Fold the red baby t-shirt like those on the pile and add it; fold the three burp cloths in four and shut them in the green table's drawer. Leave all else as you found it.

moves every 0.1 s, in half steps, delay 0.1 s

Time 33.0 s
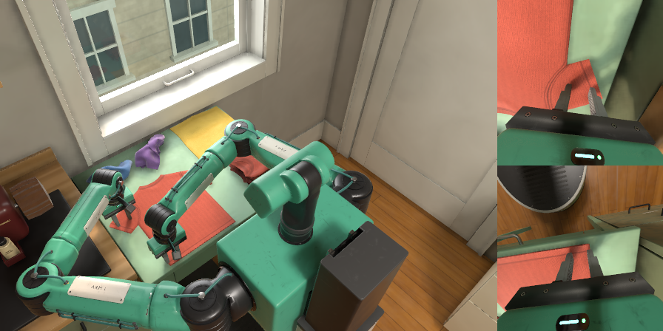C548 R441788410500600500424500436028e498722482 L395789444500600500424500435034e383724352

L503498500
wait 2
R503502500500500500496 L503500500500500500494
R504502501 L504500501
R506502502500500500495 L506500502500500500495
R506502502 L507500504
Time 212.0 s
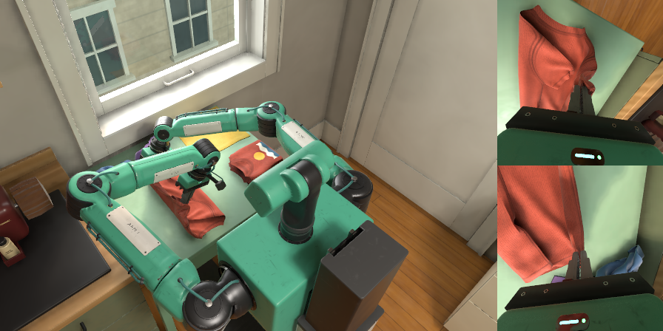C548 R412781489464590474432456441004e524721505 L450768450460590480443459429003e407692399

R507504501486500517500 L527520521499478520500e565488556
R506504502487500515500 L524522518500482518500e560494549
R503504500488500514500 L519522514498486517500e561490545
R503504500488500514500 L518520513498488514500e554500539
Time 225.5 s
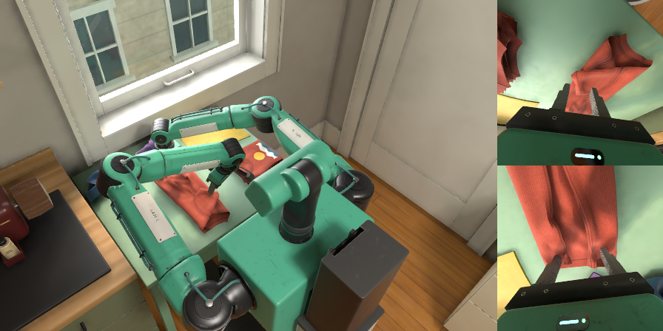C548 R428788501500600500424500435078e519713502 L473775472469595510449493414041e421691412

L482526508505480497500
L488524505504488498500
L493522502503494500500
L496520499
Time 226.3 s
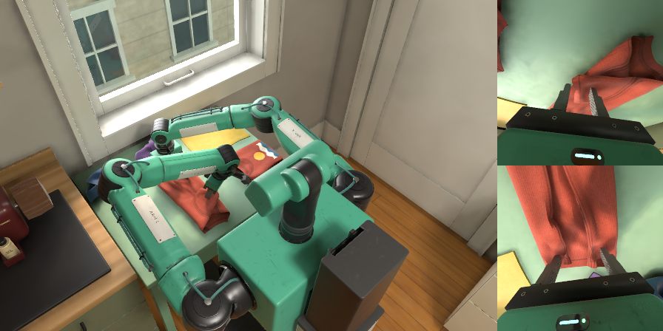C548 R428788501500600500424500435078e519713502 L469785474469595510460496408038e420697413

hold
L501498498500500500493
hold
hold
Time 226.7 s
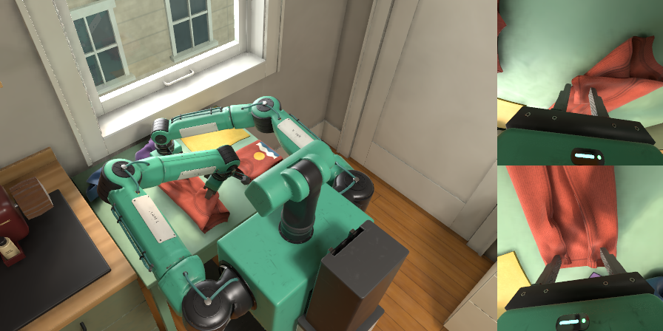C548 R428788501500600500424500435078e519713502 L469785474469595510460497408037e420697413

hold
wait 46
L501498498500500500490
L501498498500500500490
hold
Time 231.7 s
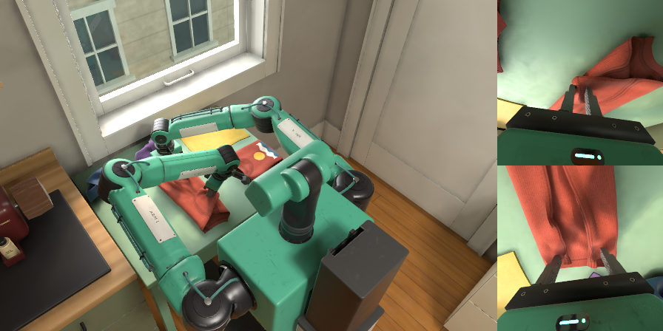C548 R428788501500600500424500435078e519713502 L469785474469595510460496408021e420697413

hold
L500498497500500500493
hold
hold
hold
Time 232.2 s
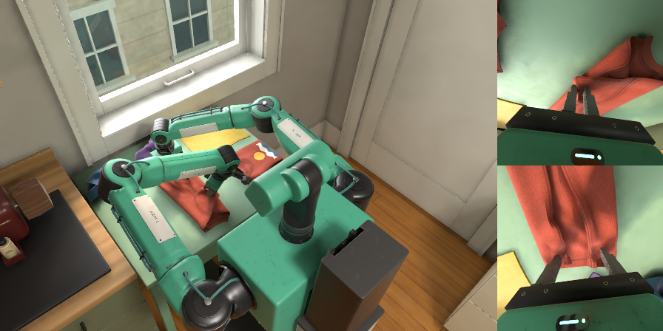C548 R428788501500600500424500435078e519713502 L469785474469595509460496408014e420697413

L500498500502500501495
hold
L501500498500500500497
hold
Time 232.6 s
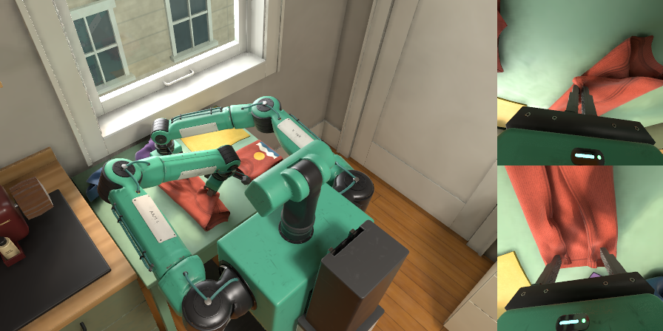C548 R428788501500600500424500435078e519713502 L469785474469594510460497408003e420697413

L500498497501500498505
L500498497501500498495
L500498497500500500500
hold
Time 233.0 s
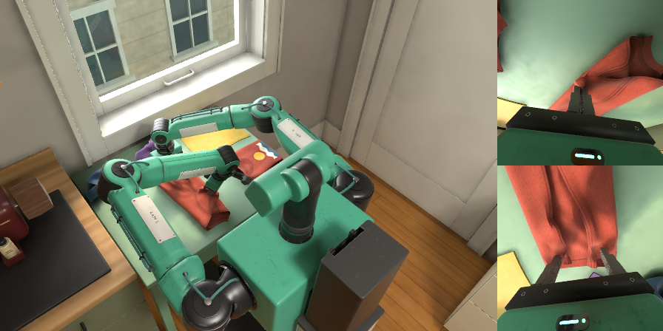C548 R428788501500600500424500435078e519713502 L469785474470595510460497408003e419697413

hold
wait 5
L497490497
L492480493
L491476492
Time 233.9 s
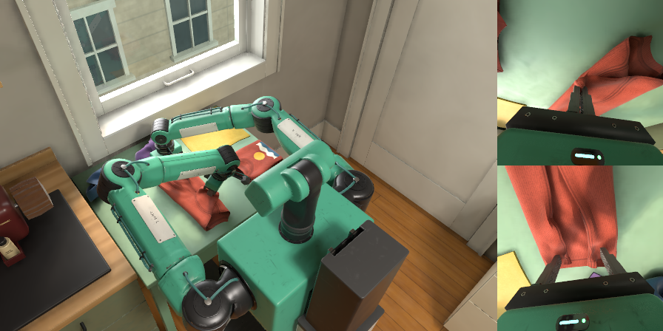C548 R428788501500600500424500435078e519713502 L469785474469595510460497408003e419697413

L491476492
L491476492
L492478493
L494486495
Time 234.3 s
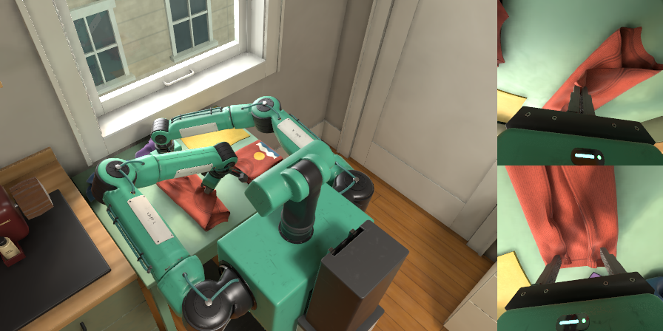C548 R428788501500600500424500435078e519713502 L467780472469595510460497408003e417694410

hold
hold
hold
L486480488500506497500e481486479
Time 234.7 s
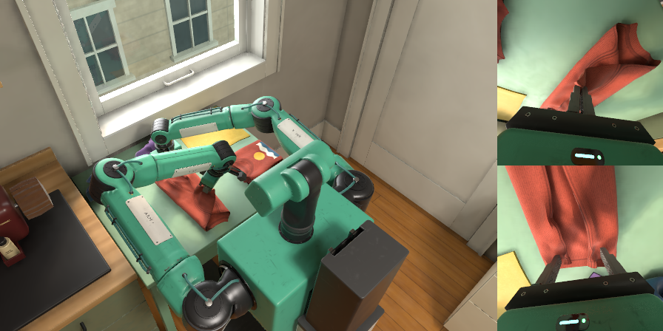C548 R428788501500600500424500435078e519713502 L466778472469595510460497408003e417693409

L470460477499514492500e460476452
L461456469499518489500
L458464466498520490500
L452470464498524490500
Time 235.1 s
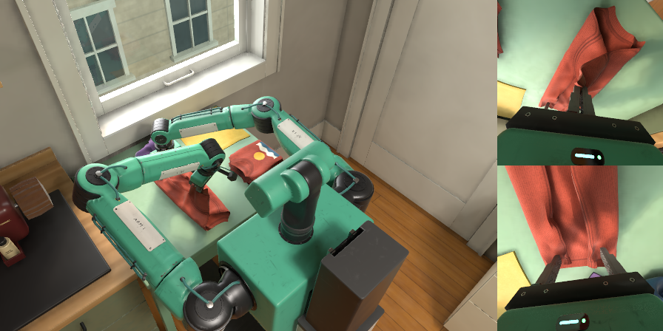C548 R428788501500600500424500435078e519714502 L459771467476596513451499413003e410689401

L449476461499526492500
L444480457498528493500
L446488456498528493500
L446502456499530492500
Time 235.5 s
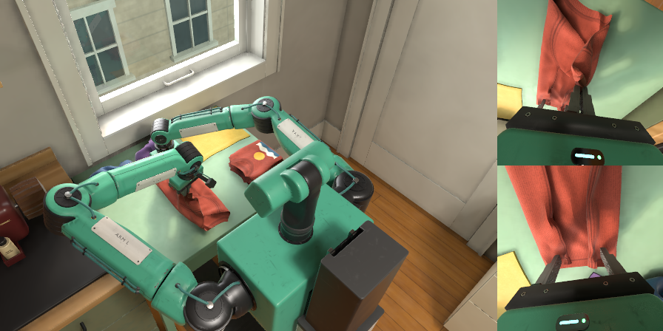C548 R428788501500600500424500435078e519714502 L448766459485598516434502425003e398689385

L447514457501530493500e459522422
L450526460501528493500e465526427
L455534464500526494500e470530434
L464536469501522496500
